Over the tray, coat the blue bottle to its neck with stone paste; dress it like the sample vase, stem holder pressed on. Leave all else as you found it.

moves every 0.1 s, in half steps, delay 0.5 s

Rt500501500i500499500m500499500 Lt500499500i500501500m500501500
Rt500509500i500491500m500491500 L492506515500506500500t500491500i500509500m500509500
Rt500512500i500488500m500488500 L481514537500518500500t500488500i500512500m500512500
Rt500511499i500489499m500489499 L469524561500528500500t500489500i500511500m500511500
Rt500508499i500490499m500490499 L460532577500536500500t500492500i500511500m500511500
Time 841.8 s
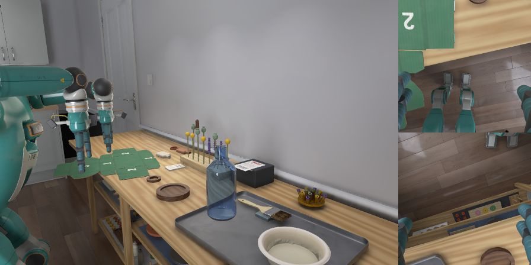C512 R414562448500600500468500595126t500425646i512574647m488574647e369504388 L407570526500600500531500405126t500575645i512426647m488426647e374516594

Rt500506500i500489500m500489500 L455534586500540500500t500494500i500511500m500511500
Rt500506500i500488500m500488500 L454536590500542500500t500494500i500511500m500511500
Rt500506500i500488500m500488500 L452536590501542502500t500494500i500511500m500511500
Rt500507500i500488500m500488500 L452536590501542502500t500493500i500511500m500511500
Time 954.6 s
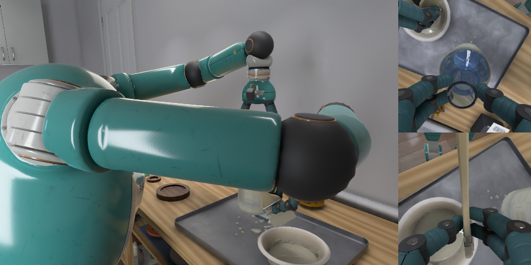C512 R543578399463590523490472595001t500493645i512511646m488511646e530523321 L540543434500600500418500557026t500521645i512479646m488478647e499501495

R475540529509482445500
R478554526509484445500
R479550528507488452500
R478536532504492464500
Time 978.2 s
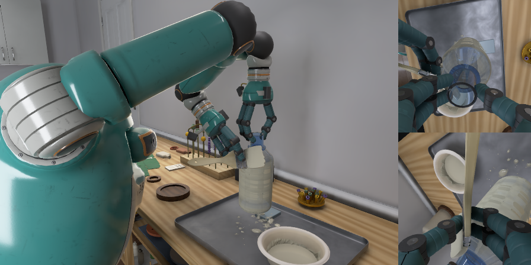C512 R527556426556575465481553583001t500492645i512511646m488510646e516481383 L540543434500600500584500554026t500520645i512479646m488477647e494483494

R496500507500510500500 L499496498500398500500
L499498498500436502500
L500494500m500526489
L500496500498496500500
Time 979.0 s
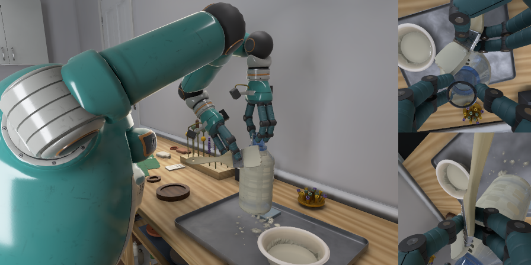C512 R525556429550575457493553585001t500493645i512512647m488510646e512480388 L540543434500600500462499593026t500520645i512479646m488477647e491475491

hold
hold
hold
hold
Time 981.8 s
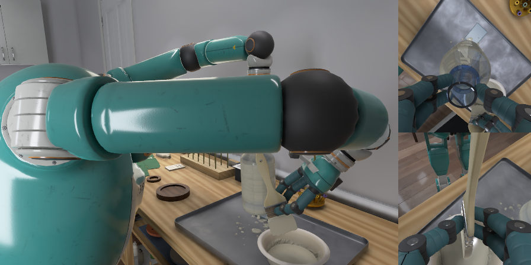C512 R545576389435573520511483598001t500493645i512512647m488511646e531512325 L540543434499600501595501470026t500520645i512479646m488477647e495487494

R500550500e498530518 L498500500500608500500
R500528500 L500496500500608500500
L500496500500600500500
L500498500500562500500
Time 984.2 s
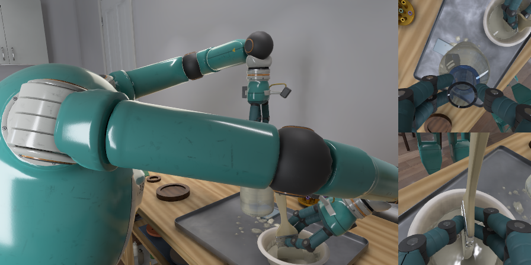C512 R550593389429565526516479597001t500493645i512512647m488511646e532530338 L540543434500600500456500410026t500521645i512479646m488477647e497494495

R465468508490470446500
R465468508490470446500
R465470508490468446500
R465470508490468444500
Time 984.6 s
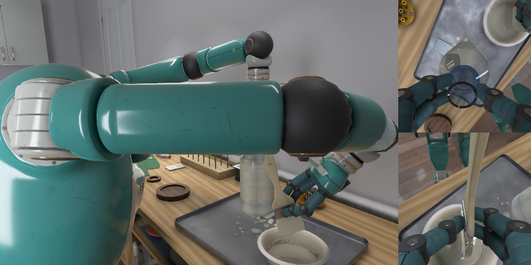C512 R548575390440578517502481598001t500493645i512512647m488511646e532514330 L540543434500600500456500410026t500521645i512479646m488477647e497494495

R465470508490470444500e483438510
R466470513490470446500
R470472522490468446500
R482476535490470446500
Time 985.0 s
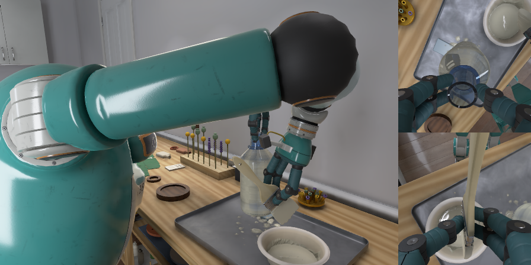C512 R541569391474597500475493596001t500493645i512512647m488511646e529498324 L540543434500600500456500410026t500521645i512479646m488477647e497494495

R491476549490470444500
R500476564488470444500
R505478575489470448500
R505484575492474457500e486484606
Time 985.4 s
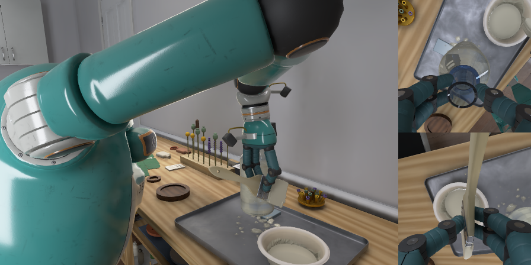C512 R535562394516598492454515588001t500493645i512512647m488511646e526485326 L540543434500600500456500410026t500521645i512479646m488477647e497494495

R499492567492482472500
R490504553494494492500
R482510541496502509500 L499496498500492500500
R482510525497510512500 L500496498500456500500
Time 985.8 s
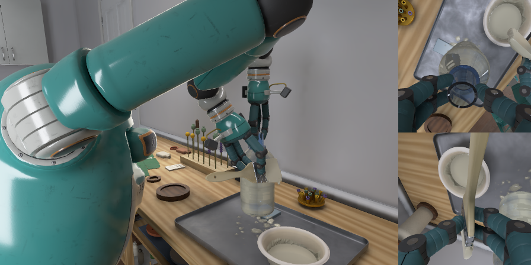C512 R534557406556583493447542574001t500493645i512512647m488511646e525478343 L540543434500600500456500410026t500521645i512479646m488477647e497494495

R487504513499514506500 L500496498500416500500e494484499
R490502508500514500500 L499496498498396500500
R490500508500514500500 L499494498498392500500
R490504508500516502500 L500498498498390500500
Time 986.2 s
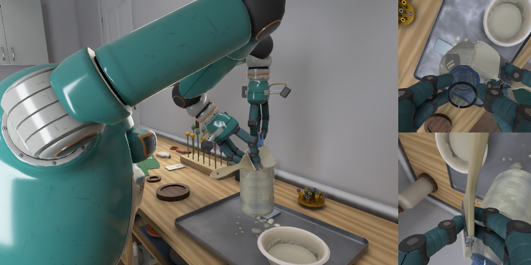C512 R534556419568573495447554566001t500493645i512512647m488511646e522477362 L540543434500600500456500410026t500521645i512479646m488477647e497494495

R492502508502516500500 L500496498500390500500
R492500508500516500500 L499494498500392500500e495478497
R492500508500516500500 L499494498500392500500
R492500508500516500500 L500496500500392500500
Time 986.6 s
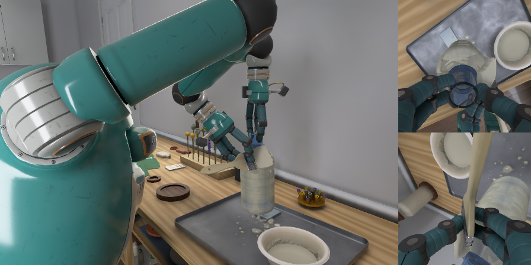C512 R531556422565575488452553570001t500493645i512512647m488511646e521478368 L540543434500600500515500401026t500521645i512480646m488478646e496491495

R494500509500516500500 L500496498498392500500
R494500509500516500500 L500496498498392500500
R494500509500516500500 L498496500500390500500e493478494
R494500509500516500500 L499494498500390502500
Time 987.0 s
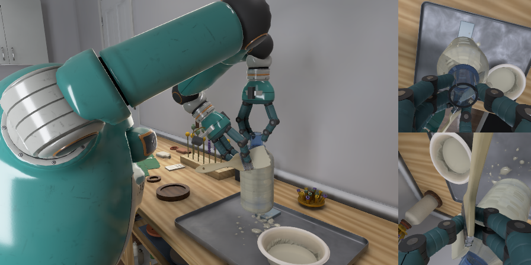C512 R529557423563575480461552576001t500493645i512512647m488511646e520479373 L540543434500600501582500443026t500521645i512480646m488478646e496488495

R494500509500516500500 L499494498498392500500
R493504511500516502500e492502519 L499498498498392501500
R495502511500514502500e484494523 L499494498498392501500
R495500511500514500500e482492523 L499494498498392501500
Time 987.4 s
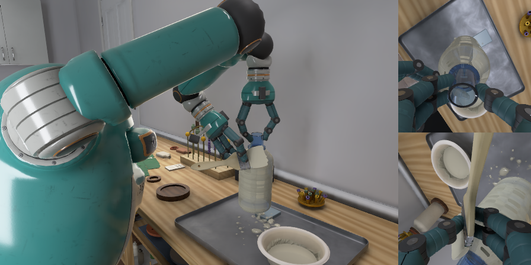C512 R528557425560575472471552580001t500493645i512512647m488510646e518481378 L540544434500600501598500519026t500521645i512480646m488478646e495485494

R496500509500516500500e483492521 L499492498500392500500
R495502511500516500500 L499496498500390502500e492476490
R498500510500514500500 L500498498498398501500
R499500506502510500500 L500496500498436500500
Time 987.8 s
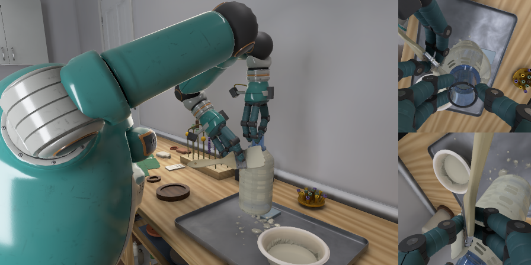C512 R527557426556575465481552583001t500493645i512512647m488510646e516482382 L540544434500600500555500584026t500521645i512480646m488478646e493481493

hold
hold
hold
hold
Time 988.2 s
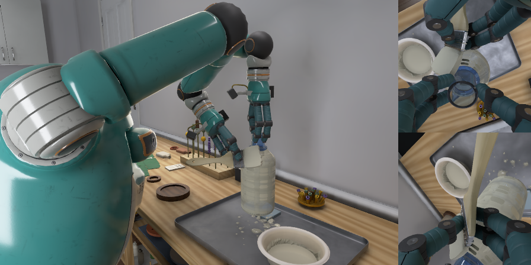C512 R525557428551575459491553584001t500493645i512512647m488511646e513481387 L540543434500600500478500598026t500521645i512480646m488478646e492477491

hold
hold
hold
hold
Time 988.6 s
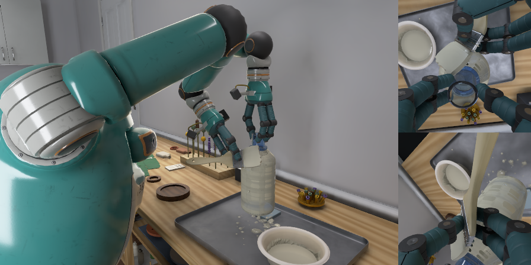C512 R525557429550575458494552585001t500493645i512512647m488511646e513481388 L540543434500600500460500592026t500521645i512480646m488478646e491475491

hold
hold
hold
hold
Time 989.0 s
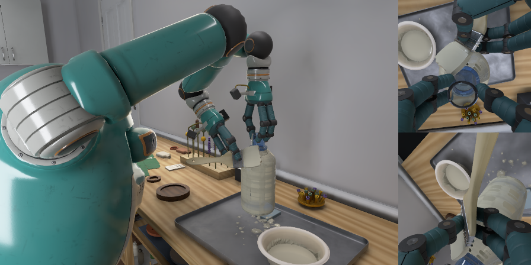C512 R525557429550575458494552585001t500493645i512512647m488511646e513481388 L540543434500600500461500592026t500521645i512480646m488478646e491475491

R501490480496496491500e492474492
R500482455497492485500e486450480
R501486433513496497500e509446434
R502498420530502513500 L500496500500506500500
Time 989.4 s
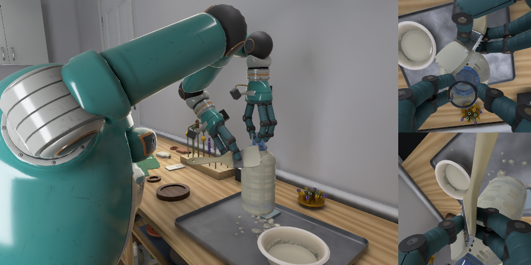C512 R525557429550575458494552585001t500493645i512512647m488511646e513481388 L540543434500600500461500592026t500521645i512480646m488478646e491475491

R503506415542506524500e556488347 L502496499500540500500
R503514417545508529500e555510326 L502500499500580500500
R502512420545508529500 L500498500500598500500
R500510428541506526500 L498496501500602500500
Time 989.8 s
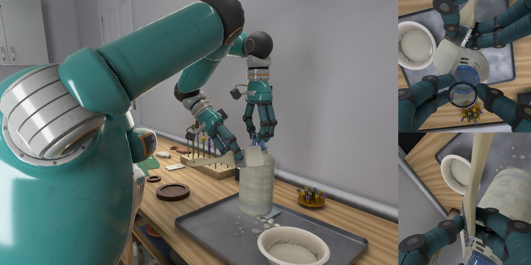C512 R526554423556572459494553585001t500493645i512512647m488511647e511476386 L540543434500600500461500592026t500521645i512480646m488478646e491475491

R501508443532506522500 L498498501502602500500
R501506459521504515500 L500498500500602500500e506512499
R501502480510502509500 L500496500500602500500
L500496502500604498500
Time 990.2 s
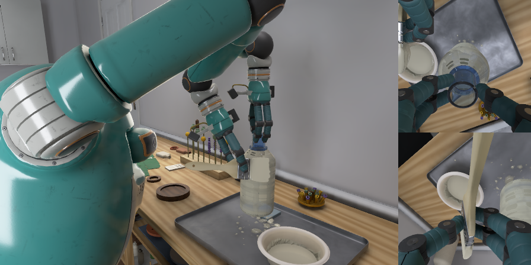C512 R526557405540590482491523597001t500493645i512512647m488511647e521472356 L540543434500600499499501600026t500521645i512480646m488478646e492477492

L500498502500602500500
L500498500500602500500
L500498500500602500500
R500500500 L498498500500602500500
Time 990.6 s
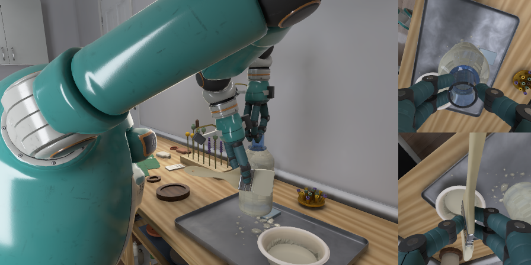C512 R525558395527596501493501600001t500493645i512512647m488511647e522477326 L540543434499600500568500574026t500521645i512480646m488478646e493481493

R500500500 L498496500500602500500
L500496500500602500500e501508502
L500498500500604500500
L500498500500604500500
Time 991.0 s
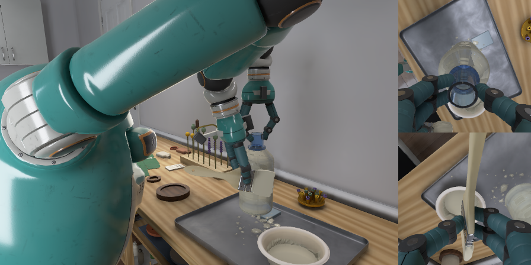C512 R525558395526597501493500600001t500493645i512512647m488511647e522478324 L540543434500600500600500506026t500521645i512480646m488478646e495485494

L498496500500602500500
L500496500498602500500
L500498500500602500500
L496498499500596500500e501506502
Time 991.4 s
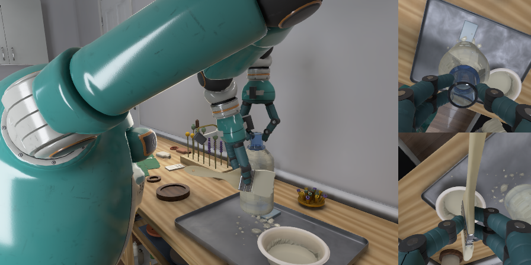C512 R525558395526597501493501600001t500493645i512512647m488511647e522478324 L540543434500600500577500436026t500521645i512480646m488478646e496488494

L472498498500560500500
L446500496500522500500
L431514496
L431534496500500500500
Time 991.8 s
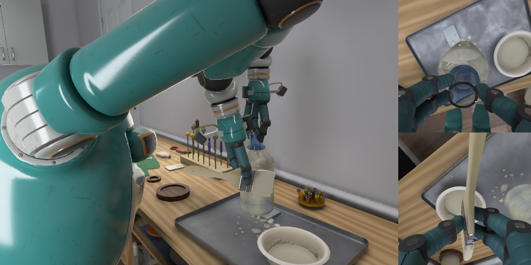C512 R525558395526597501493501600001t500493645i512512647m488511647e522478324 L540543434500600500512500401026t500521645i512480646m488478646e496492495

L457544498
L484542498
L498526500
hold
